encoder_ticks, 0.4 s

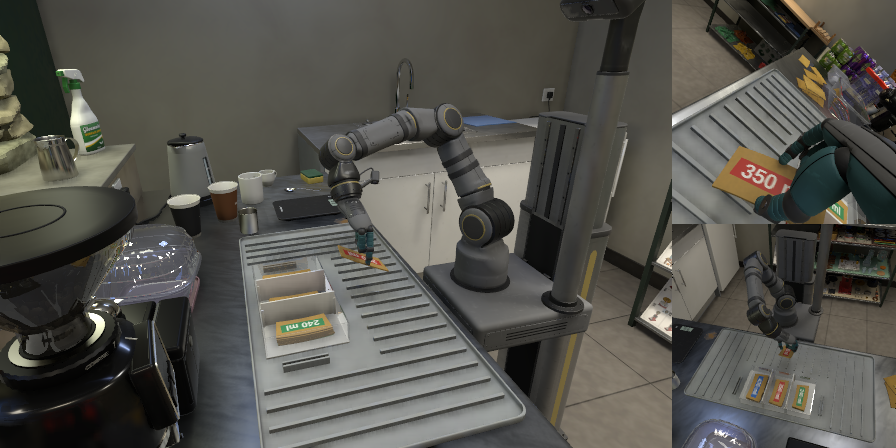R joints -113 -31 -93 98 5 72 -72, 409 108 108, -7 -2 -100, 1 100 -2, 25, tips 12 13 105, 12 65 105, 6 37 56. Torso joints 426. Base. Camera 632 835 509, -20 -89 -40, -97 24 -3
758,1699,991,3159,2103,2869,1232,25,12,13,105,12,65,105,6,37,56,426,0,0,2048

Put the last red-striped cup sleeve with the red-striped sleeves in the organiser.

552,1606,853,2980,2027,2915,1257,10,13,18,105,13,61,106,6,37,56,425,0,0,2048
